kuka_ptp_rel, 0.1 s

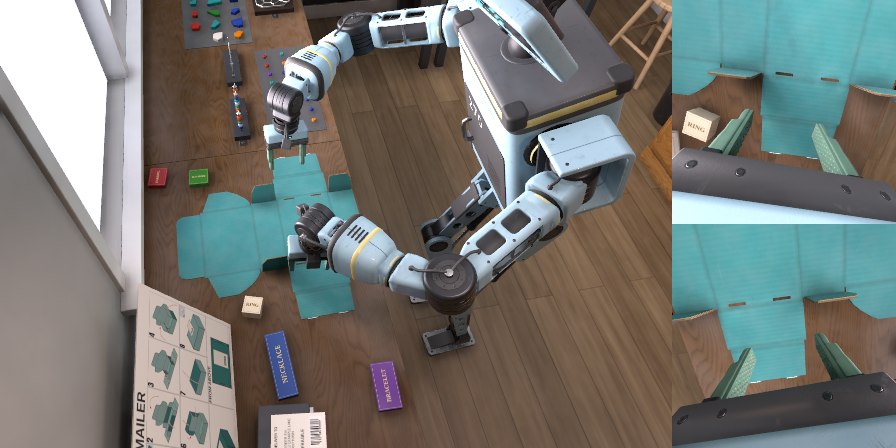R joints 86 32 -76 80 74 -81 -50, 562 -174 94, 5 12 -99, 99 10 6, 76. L joints 92 32 -88 81 79 -75 -47, 558 165 93, 6 -12 -99, -99 10 -7, 76. Torso joints 469. Base. Camera 662 831 1252, -14 -55 -82, -98 20 3

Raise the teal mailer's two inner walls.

R: PTP_REL {A1 0.08, A2 1.64, A3 -0.21, A4 -0.60, A5 -0.11, A6 0.17, A7 -2.91}
L: PTP_REL {A1 0.25, A2 1.90, A3 -0.54, A4 -0.13, A5 -0.11, A6 0.16, A7 -2.66}
SET_torso({t1 -1.0})
